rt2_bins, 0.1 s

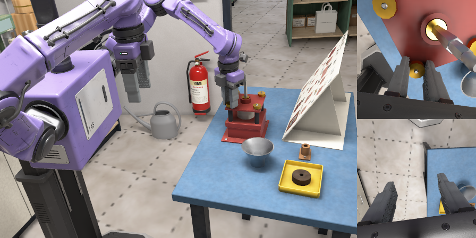R 341 -151 368, 0 0 -100, 0 100 0, 66. L 510 216 140, 1 1 -100, 75 -66 0, 25. Base. Camera 634 -855 710, -24 83 -50, 97 22 -11

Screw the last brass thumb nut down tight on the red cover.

0 128 128 128 128 128 128 77 128 128 128 128 128 86 255 128 128 128
